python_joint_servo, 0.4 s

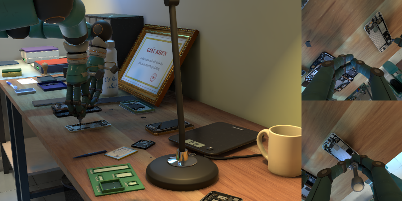R joints 120 52 -96 98 98 -71 -154, 511 -86 58, 0 0 -100, -71 -70 0, 3, tips 0 -9 145, 12 9 146, -12 13 145. L joints 108 31 -73 51 -78 94 -95, 580 46 55, -29 -12 -95, -70 -65 29, 0, tips 0 6 145, 12 -4 146, -12 -3 146. Torso joints 381. Base. Camera 172 -1256 391, 43 87 -25, 90 -45 -2
right.servo_j([2.093, 0.899, -1.678, 1.717, 1.712, -1.241, -2.696])
right.gripper.move(0.003)
right.move_thumb(0.000, -0.009, 0.145)
right.move_index(0.012, 0.009, 0.146)
right.move_middle(-0.012, 0.013, 0.145)
left.servo_j([1.881, 0.545, -1.277, 0.888, -1.357, 1.638, -1.660])
left.gripper.move(0.000)
left.move_thumb(0.000, 0.006, 0.145)
left.move_index(0.012, -0.004, 0.146)
left.move_middle(-0.012, -0.003, 0.146)
torso.move(0.381)
base.move(0.000, 0.000, 0.000)

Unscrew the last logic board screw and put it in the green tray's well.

right.servo_j([2.097, 0.902, -1.674, 1.719, 1.716, -1.247, -2.696])
right.gripper.move(0.000)
right.move_thumb(0.000, 0.005, 0.138)
right.move_index(0.012, 0.004, 0.144)
right.move_middle(-0.012, -0.006, 0.137)
left.move_thumb(0.000, 0.004, 0.144)
left.move_index(0.012, -0.002, 0.145)
left.move_middle(-0.012, -0.002, 0.146)
